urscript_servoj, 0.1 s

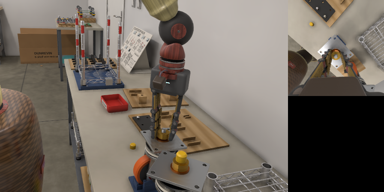R joints 9 12 32 99 0 37 -66, 539 -75 184, 0 0 -100, 84 -54 -1, 32. Torso joints 247. Base. Camera 337 -684 542, 20 90 -38, 98 -19 7
servoj([0.1503, 0.2026, 0.5654, 1.7295, 0.0058, 0.6456, -1.1507])
rq_move(194)
set_torso([0.247])
set_base([0.000, 0.000, 0.0000])

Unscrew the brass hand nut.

servoj([0.1493, 0.1987, 0.5682, 1.7302, 0.0043, 0.6393, -1.6720])
rq_move(204)
